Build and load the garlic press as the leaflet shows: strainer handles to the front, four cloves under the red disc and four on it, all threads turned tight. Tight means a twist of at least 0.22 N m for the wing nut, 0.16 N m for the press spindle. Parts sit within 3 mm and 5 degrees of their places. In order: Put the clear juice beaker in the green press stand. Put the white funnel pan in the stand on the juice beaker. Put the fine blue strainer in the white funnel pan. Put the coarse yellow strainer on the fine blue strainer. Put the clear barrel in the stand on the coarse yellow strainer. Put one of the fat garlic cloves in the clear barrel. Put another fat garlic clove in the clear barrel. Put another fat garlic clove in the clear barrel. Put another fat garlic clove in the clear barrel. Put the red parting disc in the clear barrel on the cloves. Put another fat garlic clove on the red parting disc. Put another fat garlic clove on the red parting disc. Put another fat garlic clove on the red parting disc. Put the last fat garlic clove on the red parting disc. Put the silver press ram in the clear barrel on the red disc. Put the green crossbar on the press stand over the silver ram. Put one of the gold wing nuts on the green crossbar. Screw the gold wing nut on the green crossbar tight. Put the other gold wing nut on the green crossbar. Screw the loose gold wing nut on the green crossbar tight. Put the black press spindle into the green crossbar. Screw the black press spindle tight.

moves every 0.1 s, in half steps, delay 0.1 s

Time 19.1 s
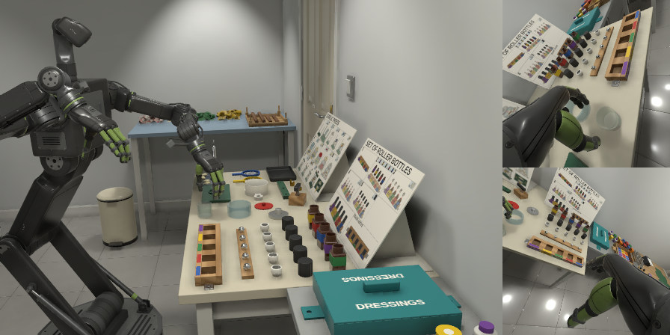C516 R409572532500600500598500483096t515488623i521606624m504606625r487607622l472604602e319556521 L465626620500600500423500564066t515494624i524413625m506412625r490460566l479461559e433578713

L486514486
L476532470
L480542473
L491546491500500500500
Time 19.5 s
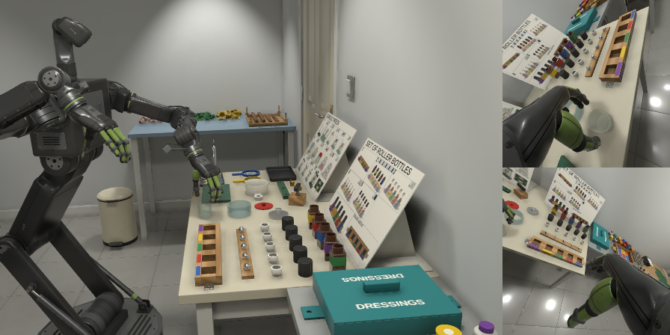C516 R409572532500600500598500483096t515488623i521606624m504606625r487607622l472604602e319556521 L462630616500600500423500564066t515494624i524413625m506412625r490460566l479461559e432580710

L496546501
L497540504t500495500i500506500m501505500
L498522502
L498508502t500495500m500505500
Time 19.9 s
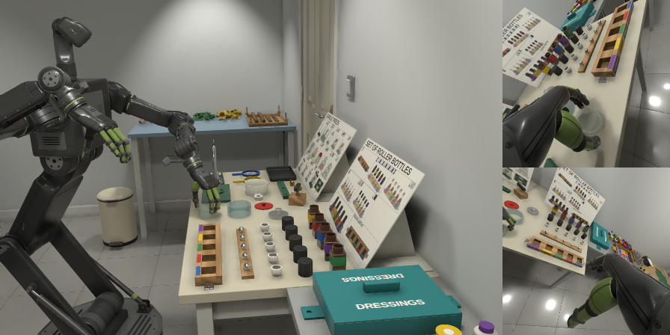C516 R409572532500600500598500483096t515488623i521606624m504606625r487607622l472604602e320556521 L461640615500600500423500564061t515491624i524416625m506415625r490460566l479461559e430586708

Lt500496500i500505500m500505500
Lt500496500i500505500m500505500
Lt500496500i500505500m500505500
Lt500496500i500505500m500505500
